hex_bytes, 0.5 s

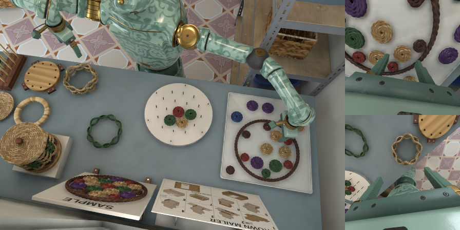R -452 860 697, 0 100 -1, -75 0 66, 110. L 477 1080 383, 0 100 0, 7 0 100, 69. Base. Camera 1140, -1 92 40, 100 1 0

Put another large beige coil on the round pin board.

8008008008008008000007F68029CA800800800607800800800
